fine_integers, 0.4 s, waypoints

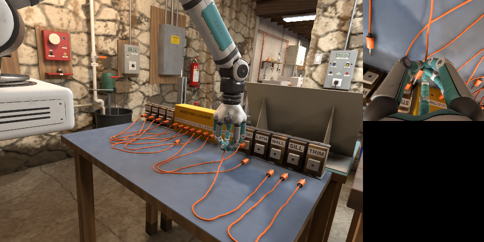R 631 -175 821, 4 0 -100, 46 89 2, 8, tips 0 -11 145, 14 -3 145, 4 6 142, -6 16 147, -15 -8 147. Base. Camera 4 -519 1074, 72 65 -24, 68 -74 6
63052,-17461,82066,7297,30101,128,805,0,-1113,14484,1375,-331,14544,431,633,14239,-551,1639,14664,-1463,-795,14699,0,0,0

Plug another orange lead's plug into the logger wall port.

65312,-11568,81050,7378,29592,417,0,0,-882,14279,597,-148,14120,362,502,14160,-381,502,14184,-407,-105,14065,-5,1,-2
